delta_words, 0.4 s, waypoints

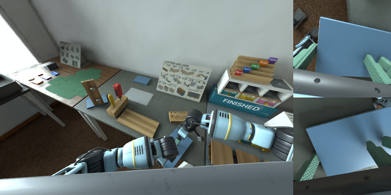R 224 638 267, -11 99 -10, -73 -15 -67, 102. L 113 640 166, 11 99 11, 73 -15 67, 103. Base. Head -3 45. Camera 1423, 0 70 71, 100 0 0

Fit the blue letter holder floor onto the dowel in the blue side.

R left 3 down 1 near 2 tipaway 0 close 2 L right 2 down 1 away 2 tipaway 0 close 2 B500500500
